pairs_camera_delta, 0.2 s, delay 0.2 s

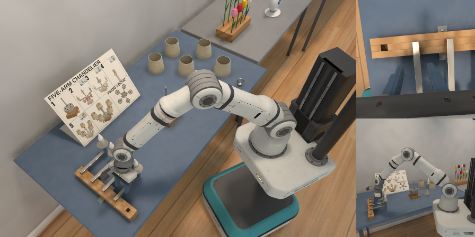R -230 281 1132, -15 76 63, -80 -47 38, 42. Base. Camera 1157, -2 -61 -79

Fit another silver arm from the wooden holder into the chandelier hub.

position x=-1 y=+17 z=+24 | base forward=+0 left=+0 turn_left=+0.0
